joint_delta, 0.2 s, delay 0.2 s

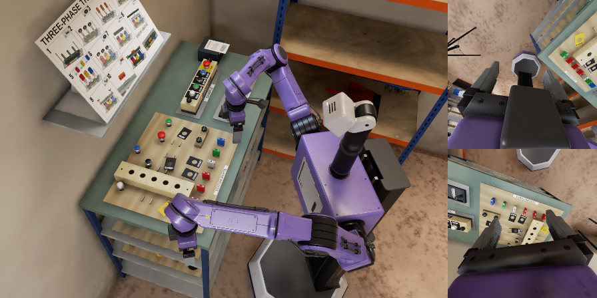R joints 153 61 68 116 4 -138 108, 349 -242 318, 0 0 -100, 0 100 0, 94. L joints 148 5 24 61 20 -111 55, 564 160 320, 0 0 -100, 0 -100 0, 94. Torso joints 726. Base. Camera 568 611 1397, -13 -58 -81, -98 18 3

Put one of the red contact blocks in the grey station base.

R402489496522334636488460 L498500500498500499500500 B500500500
